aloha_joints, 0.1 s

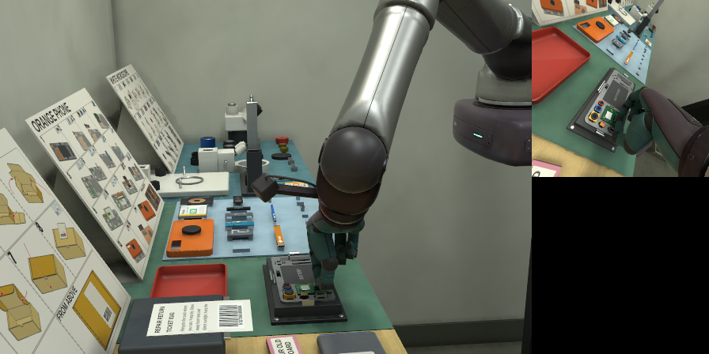R joints -41 70 16 61 141 -84 -24, 473 342 33, 2 1 -100, 1 -100 -1, 3, tips 17 33 106, 19 57 108, 6 44 71, -10 40 63, -21 39 57. Torso joints 720. Base. Camera 589 1148 406, -5 -97 -25, -100 6 -2
[-0.714, 1.216, 0.283, 1.058, 2.467, -1.468, -0.417, 0.03, 0.017, 0.033, 0.106, 0.019, 0.057, 0.108, 0.006, 0.044, 0.071, -0.010, 0.040, 0.063, -0.021, 0.039, 0.057, 0.720, 0.000, 0.000, 0.000]

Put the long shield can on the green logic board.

[-0.722, 1.198, 0.273, 1.098, 2.458, -1.418, -0.344, 0.01, 0.017, 0.033, 0.106, 0.019, 0.055, 0.107, 0.006, 0.044, 0.071, -0.010, 0.041, 0.063, -0.021, 0.040, 0.057, 0.720, 0.000, 0.000, 0.000]
